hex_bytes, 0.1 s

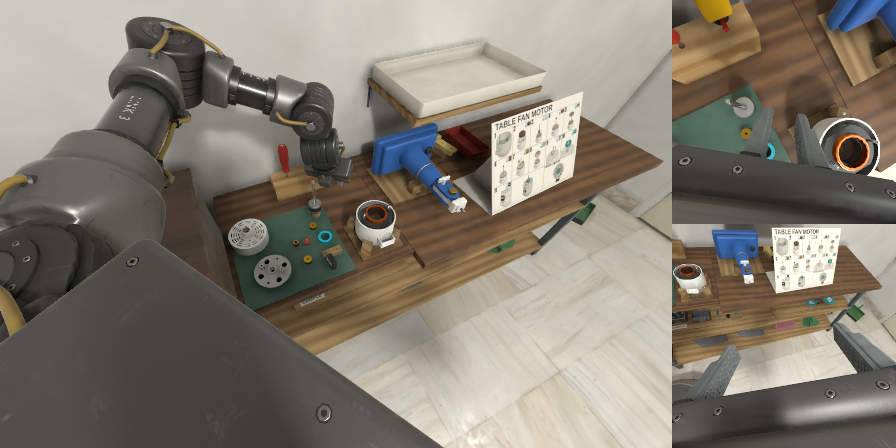R 535 277 56, 3 56 83, 91 -35 20, 110. L -5 531 573, 13 88 47, 97 0 -26, 26. Base. Head 33 52. Camera 718, 0 79 62, 100 0 0

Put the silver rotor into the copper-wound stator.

80080080080080080000082E72B8058118097DBC2B800800800800800
